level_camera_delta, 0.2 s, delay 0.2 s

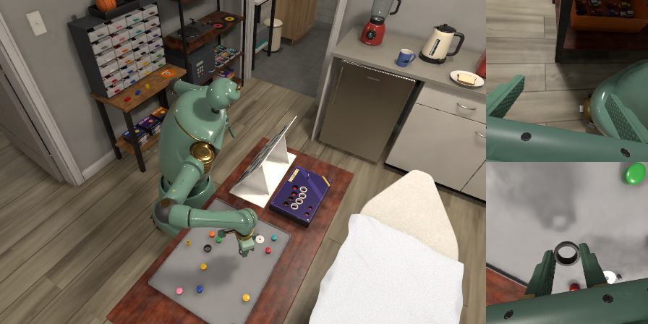R 32 1142 636, 0 100 -1, -33 1 94, 33. L -69 1372 1570, 45 77 -45, -71 0 -70, 110. Base. Camera 1930, 2 71 71, 100 -3 0

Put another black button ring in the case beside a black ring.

R533479543500500500490 L500500500 B500500500
